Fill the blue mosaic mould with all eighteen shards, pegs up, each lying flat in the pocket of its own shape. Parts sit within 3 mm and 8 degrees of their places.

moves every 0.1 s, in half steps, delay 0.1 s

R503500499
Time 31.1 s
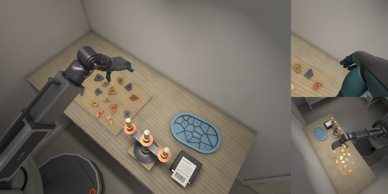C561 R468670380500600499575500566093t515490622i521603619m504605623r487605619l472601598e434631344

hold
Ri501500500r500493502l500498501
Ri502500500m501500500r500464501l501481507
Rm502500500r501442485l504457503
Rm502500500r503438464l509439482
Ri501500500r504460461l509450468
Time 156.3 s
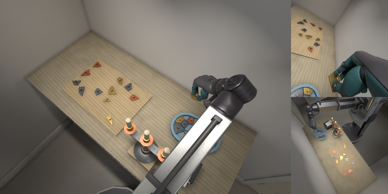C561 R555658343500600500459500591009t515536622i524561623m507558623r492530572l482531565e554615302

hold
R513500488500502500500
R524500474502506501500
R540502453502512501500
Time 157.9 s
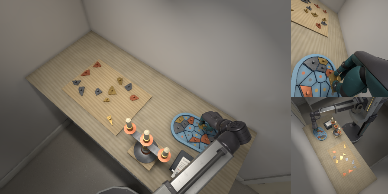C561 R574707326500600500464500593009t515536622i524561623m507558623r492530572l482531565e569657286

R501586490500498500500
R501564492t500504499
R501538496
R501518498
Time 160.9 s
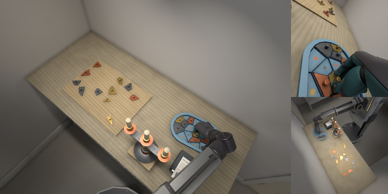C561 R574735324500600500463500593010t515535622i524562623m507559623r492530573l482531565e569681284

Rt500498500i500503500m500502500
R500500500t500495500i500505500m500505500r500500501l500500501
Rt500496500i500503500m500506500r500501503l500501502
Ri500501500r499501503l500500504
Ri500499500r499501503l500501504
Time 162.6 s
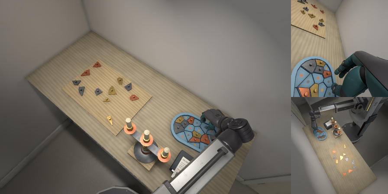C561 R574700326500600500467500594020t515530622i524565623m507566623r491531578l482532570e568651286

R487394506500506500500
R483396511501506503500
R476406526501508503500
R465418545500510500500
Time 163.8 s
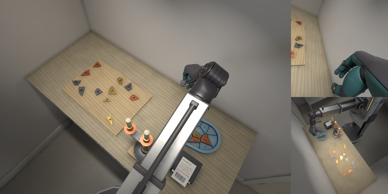C561 R546661363500600499489501599020t515530622i524565623m507566623r491531578l482532570e541617314

R428500577502510501500
R425500573502512501500
R423500568502512501500
R419500567502510501500
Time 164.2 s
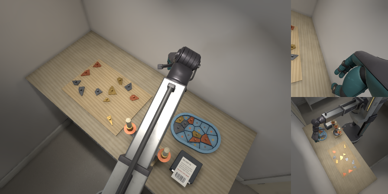C561 R529662380500600499498501600020t515530622i524565623m507566623r491531578l482532570e525618329

R416498564500510500500
R414498559500510500500
R412500556503510499500
R409500553502510501500
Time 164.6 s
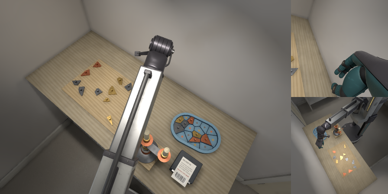C561 R509662394500600499506501600020t515530622i524565623m507566623r491531578l482532570e507617342

R409500547502510501500
R406500545502510501500
R403504540500510500500
R404508538500510500500
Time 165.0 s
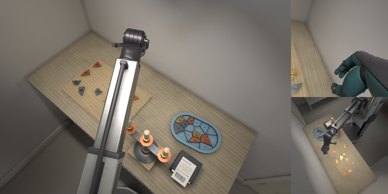C561 R491662403500600500513500599020t515530622i524565623m507566623r491531578l482532570e487618351

R406518537502510501500
R408532533502510501500
R424554530500508500500
R443576529500506500500
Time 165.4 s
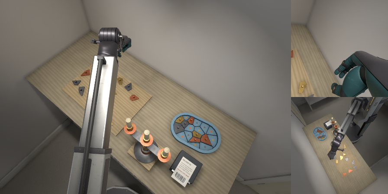C561 R467668412500600500521500598020t515530622i524565623m507566623r491531578l482532570e466621359

R464594525
R478600520501502503500
R486604514
R494604511500502500500
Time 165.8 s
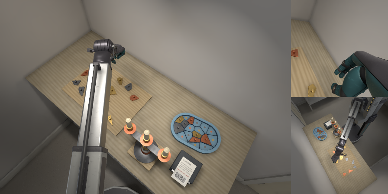C561 R459689417500600500524500597020t515530622i524565623m507566623r491531578l482532570e457638364

R497604508
R497606503
R498602499
R499598497
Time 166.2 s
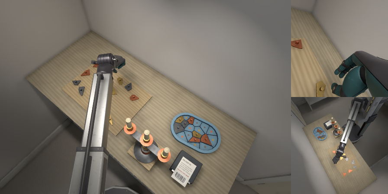C561 R457713418500600499525501597020t515530622i524565623m507566623r491531578l482532570e455659366

R501574498
R503546499
R503524499
R503508499
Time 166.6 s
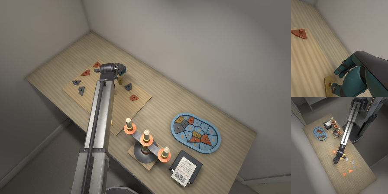C561 R457727418500600499525501597020t515530622i524565623m507566623r491531578l482532570e455674366

R503502499
hold
hold
R504508499
R507518498502500501500
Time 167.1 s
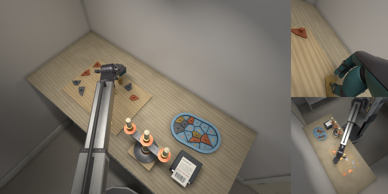C561 R457728418500600500525500597020t515530622i524565623m507566623r491531578l482532570e455675365

R510526497
R507530498
R504524499
R503516499
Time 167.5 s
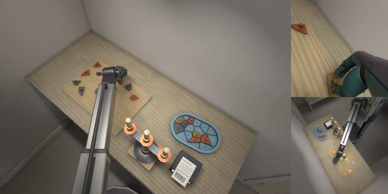C561 R458734418500600500525500597020t515530622i524565623m507566623r491531578l482532570e456680365

R503508499
hold
Rt500503500i500498500m499497500
Rt500506499i500495499m499494499
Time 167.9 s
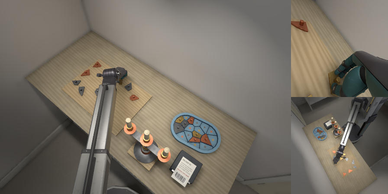C561 R458736418500600500525500597020t515530622i524565623m507566623r491531578l482532570e456682365

Ri500495499m500494499
Rt500505500i500496499m500494500
Rm500495500
Rt500501500m500495500
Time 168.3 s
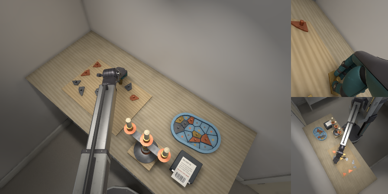C561 R458736418500600500525500597010t515535622i524560622m506560623r491531578l482532570e456682365

Rt500498500m500501500
Rm500501499
hold
Rt500504499i500504501m500496499r500500499l501500500
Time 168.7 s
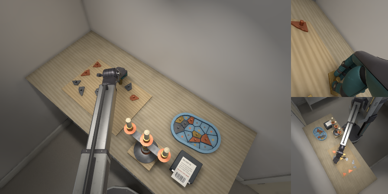C561 R458736418500600500525500597010t515534622i524559622m506559623r491531578l482532570e456682365

Rt500506498r500499496l501499498
Rt500502500m500499500r500500499l501500501
Ri500497500m500501500l500500501
Ri500495499r500500501
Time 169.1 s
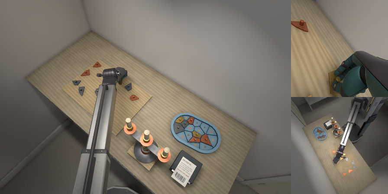C561 R458736418500600500525500597010t515535622i524563623m507558623r491531577l482532569e456682365

hold
Ri500497500
hold
hold
Ri500497500
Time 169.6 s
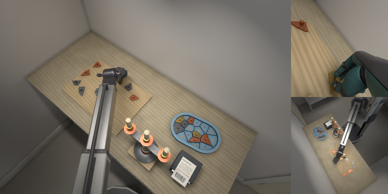C561 R458736418500600500525500597008t515535622i524558622m507559623r491531578l482532570e456682365

Ri500495499
hold
Rt500505498i499500500m500498499r500500499
R503498499t500506498m500497499r500499497l501500498
R503486499t501506498i499500500r500499496l501500497
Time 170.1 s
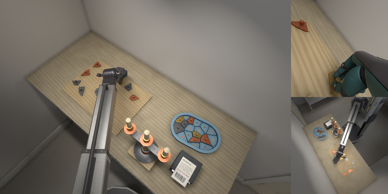C561 R458736418500600500525500597007t515535622i524555621m507559623r491531578l482532570e456682365

R502466501i500498499r500499496l501499497
R502438501r500499496l501500497
R504412501r500499496
R504400501
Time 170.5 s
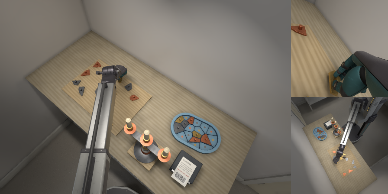C561 R458728418500600500525500597006t515537622i524556621m507558623r491530574l482531567e456675365

R506396502
R506392500
R508392496
R507394492
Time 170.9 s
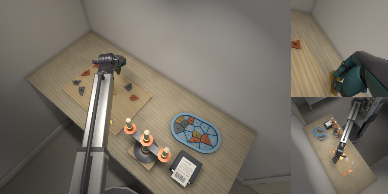C561 R459706418500600500525500597006t515537622i524556621m507558623r492530572l482532565e456655365

R508392490
R507394487499498502500
R508396484
R514398479
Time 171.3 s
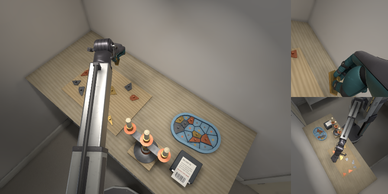C561 R460682416500600500524500597006t515537622i524556621m507558623r492530572l482532565e458635363

R523400476498498499500
R540406472498496499500
R556420467500494500500
R576440465500492500500
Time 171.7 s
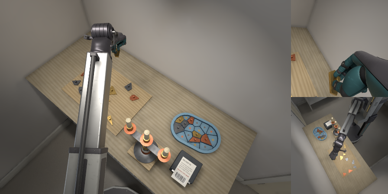C561 R465660411500600500523500597006t515537622i524556621m507558623r492530572l482532565e462616359

R593460465500492500500
R599478465500490500500
R600490463500490500500
R601494459500490500500
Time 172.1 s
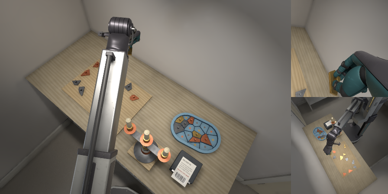C561 R483651404500600500516500599006t515537622i524556621m507558623r492530572l482532565e480608352

R600496457500490500500t499504499m499496499l501500500
R597498454498490499500
R596500449498490499500
R596500445500490500500
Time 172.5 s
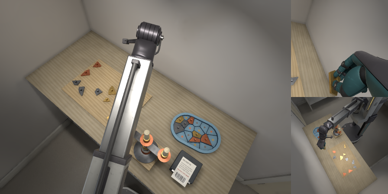C561 R505650394500600500508500600006t515536622i524556621m506558623r492530572l482531565e500607343

R593498441500490500500
R588498438500490500500
R584500436500490500500
R583500432498490499500
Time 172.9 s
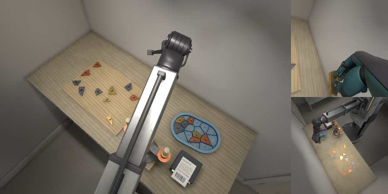C561 R525650382500600500500500600005t515536622i524556621m506558623r492530572l482531564e519607332

R582498429498490499500
R580500424497488501500
R577500421499490502500
R571500419500490500500
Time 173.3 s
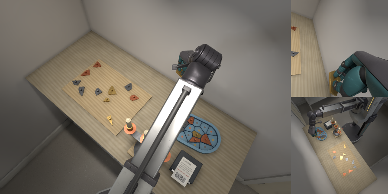C561 R541650369500600500493500600005t515536622i524556621m506558623r492530572l482531564e537607319

R568502416498490499500
R566506415498490499500
R564510414500488500500
R563526418500490500500
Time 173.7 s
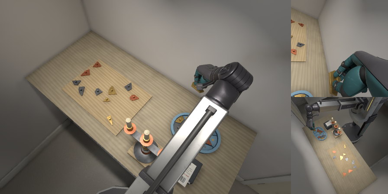C561 R558650348500600500484500599005t515536622i524556621m506558623r492530572l482531564e551608304

R561544428498490499500
R554566449497492501500
R545586469497494501500
R534596487498496499500
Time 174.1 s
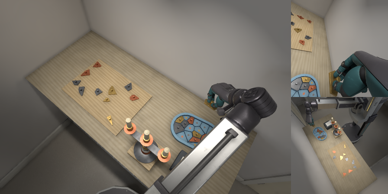C561 R571660333499600500476500597005t515536622i524556621m506558623r492530572l482531564e564617291

R526600499
R520602503500498500500
R516602502
R513604500501498498500
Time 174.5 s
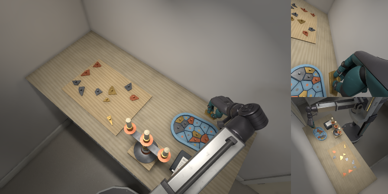C561 R576679332499600500474500597005t515536622i524556621m506558623r492530572l482531564e570636290

R509602499
R505602498500498500500
R503604497
R502600494
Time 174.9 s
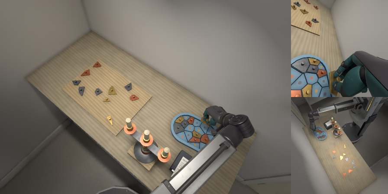C561 R579706332499600500472500596005t515536622i524556621m506558623r492530572l482531564e571656290

R502590494501498498500
R499566496
R501538498
R500518500
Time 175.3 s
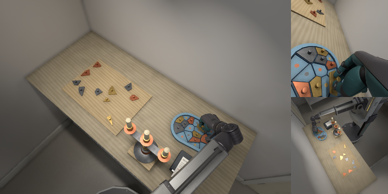C561 R579725331500600500471500596005t515536622i524556621m506558623r492530572l482531564e572673290

R500508500
hold
hold
hold
R501504498500496500500
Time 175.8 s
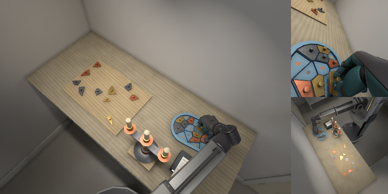C561 R579728331500600500471500596005t515536622i524556621m506558623r492530572l482531564e571675290

R501510498500492500500
R501512498499490502500
R501510498499492502500
R503510499
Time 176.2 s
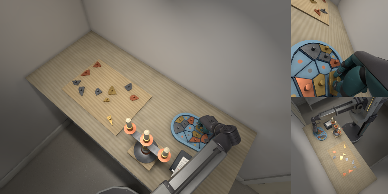C561 R578730331500600500466500594005t515536622i524556621m506558623r492530572l482531564e573676290

R503510499
R502510501
R500510500
R501512498
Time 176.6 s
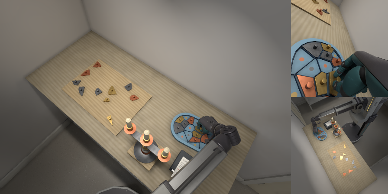C561 R579732331499600500465500594005t515536622i524556621m506558623r492530572l482531564e573678290

R501512498
R502510501
R502508501
R501506498
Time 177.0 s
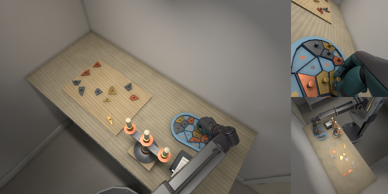C561 R579735331499600500465500594005t515536622i524556621m506558623r492530572l482531564e573681290

R501502498
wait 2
Rt500503499i500499500m500498499
Rt500501500i500499500m500499500
Rt500499500i500501500m500501500r500501500l499500500
Rr500501500l499500500
Rt500499500i500502500m500501500r500499500l501500500
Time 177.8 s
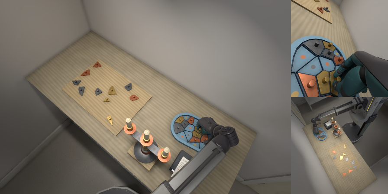C561 R579735331499600500465500594006t515536622i524556621m506558624r492530572l482531564e573681290

Rt500499500m500501500r500499500l501500500
Rt500496500i500504500m500504500
Rm500505500
Rt500496500r500500501l500500501
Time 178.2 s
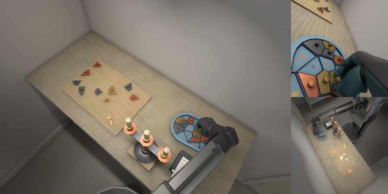C561 R579735331499600500465500594012t514533622i524559621m506561623r492529573l482531564e573681290

Ri500504501m500503499r500501503l500500504
R502496501i500504502
R502484501501500498500r500501503l500501504
R502466501r500501502
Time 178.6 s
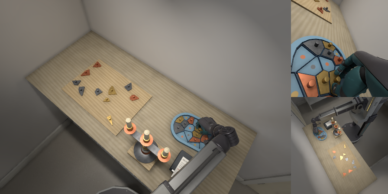C561 R579735331500600500465500594019t514530622i524564623m506565623r492530576l482531567e573681290

R502436501l500501502
R502412501l500501502
R504400501500502500500t501500500r500500501
R506398502500504500500
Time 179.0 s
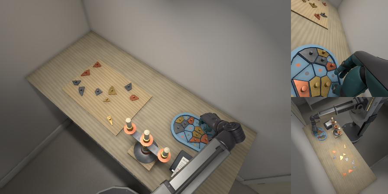C561 R579722331500600500465500594019t514530622i524565623m506565622r492531577l482532569e573669290

R504396501500504500500
R502394501499504502500
R498394499499504502500
R494396498500506500500
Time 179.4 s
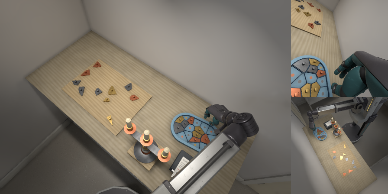C561 R579695331500600500468500595020t515530622i524565623m506565622r492531578l482533570e573649290

R487398500500506500500
R480400508501506503500
R470408525501506503500
R459422543500508500500
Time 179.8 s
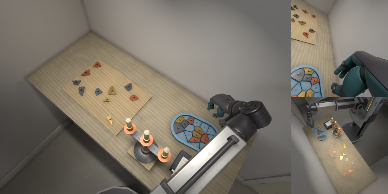C561 R575673333500600500473500596019t515530622i524565623m506565622r492531578l482533570e569630290

R446446562500510500500
R440468574500512500500
R438484580500512500500
R433494580502510501500
